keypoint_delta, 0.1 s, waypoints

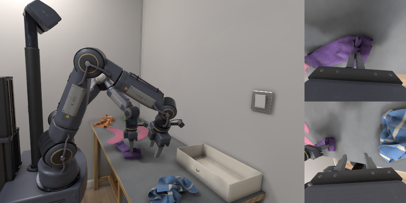R 21 320 734, -18 91 38, 40 42 -81, 53. L -107 432 976, 0 100 1, 32 1 -95, 6. Base. Camera 1231, 1 14 99, 100 -4 0

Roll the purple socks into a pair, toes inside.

R500500500 L496490514510493464508502472 B500500500
